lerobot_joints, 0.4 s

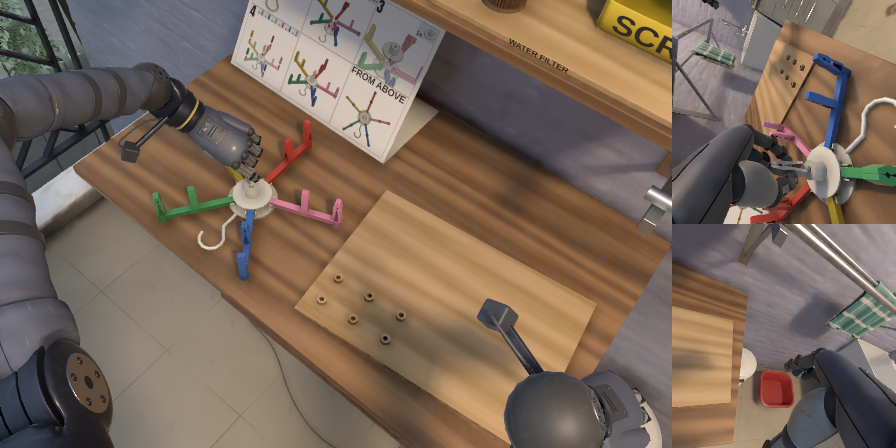R joints 94 13 -74 93 -122 98 -106, 561 28 282, 0 0 -100, 100 0 0, 96, tips 15 -12 123, 21 106 124, 4 106 125, -13 107 122, -28 104 102. L joints 19 101 -59 71 -5 53 41, 396 649 83, 42 16 -89, -48 87 -7, 0, tips 21 -45 123, 22 -72 127, 6 -35 72, -10 -40 66, -21 -39 60. Torso joints 684. Camera 226 -43 957, 26 49 -83, 91 -40 4
{"right_j1.pos": 93.6, "right_j2.pos": 12.6, "right_j3.pos": -74.4, "right_j4.pos": 93.4, "right_j5.pos": -122.4, "right_j6.pos": 98.1, "right_j7.pos": -106.0, "right_grip.pos": 100, "right_thumb_x.pos": 15.0, "right_thumb_y.pos": -12.0, "right_thumb_z.pos": 123.1, "right_index_x.pos": 21.1, "right_index_y.pos": 105.6, "right_index_z.pos": 124.2, "right_middle_x.pos": 4.0, "right_middle_y.pos": 106.3, "right_middle_z.pos": 125.3, "right_ring_x.pos": -12.5, "right_ring_y.pos": 106.7, "right_ring_z.pos": 121.6, "right_little_x.pos": -28.1, "right_little_y.pos": 104.3, "right_little_z.pos": 102.2, "left_j1.pos": 19.2, "left_j2.pos": 101.3, "left_j3.pos": -58.8, "left_j4.pos": 71.1, "left_j5.pos": -4.9, "left_j6.pos": 53.0, "left_j7.pos": 41.1, "left_grip.pos": 0, "left_thumb_x.pos": 21.0, "left_thumb_y.pos": -45.3, "left_thumb_z.pos": 122.7, "left_index_x.pos": 22.3, "left_index_y.pos": -72.2, "left_index_z.pos": 127.0, "left_middle_x.pos": 5.8, "left_middle_y.pos": -35.2, "left_middle_z.pos": 71.5, "left_ring_x.pos": -10.0, "left_ring_y.pos": -40.2, "left_ring_z.pos": 65.8, "left_little_x.pos": -21.0, "left_little_y.pos": -39.2, "left_little_z.pos": 59.6, "t1.pos": 683.6}

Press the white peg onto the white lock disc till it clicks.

{"right_j1.pos": 93.6, "right_j2.pos": 12.4, "right_j3.pos": -74.5, "right_j4.pos": 93.2, "right_j5.pos": -122.4, "right_j6.pos": 98.1, "right_j7.pos": -106.1, "right_grip.pos": 100, "right_thumb_x.pos": 14.9, "right_thumb_y.pos": -12.0, "right_thumb_z.pos": 123.1, "right_index_x.pos": 21.1, "right_index_y.pos": 105.6, "right_index_z.pos": 124.3, "right_middle_x.pos": 3.9, "right_middle_y.pos": 106.3, "right_middle_z.pos": 125.3, "right_ring_x.pos": -12.6, "right_ring_y.pos": 106.7, "right_ring_z.pos": 121.6, "right_little_x.pos": -28.2, "right_little_y.pos": 104.3, "right_little_z.pos": 102.2, "left_j1.pos": 18.7, "left_j2.pos": 99.3, "left_j3.pos": -57.3, "left_j4.pos": 68.6, "left_j5.pos": -7.5, "left_j6.pos": 55.2, "left_j7.pos": 40.9, "left_grip.pos": 0, "left_thumb_x.pos": 21.6, "left_thumb_y.pos": -49.6, "left_thumb_z.pos": 121.2, "left_index_x.pos": 21.9, "left_index_y.pos": -66.8, "left_index_z.pos": 126.2, "left_middle_x.pos": 5.7, "left_middle_y.pos": -35.2, "left_middle_z.pos": 71.6, "left_ring_x.pos": -10.1, "left_ring_y.pos": -39.4, "left_ring_z.pos": 66.5, "left_little_x.pos": -20.7, "left_little_y.pos": -39.2, "left_little_z.pos": 59.6, "t1.pos": 683.5}
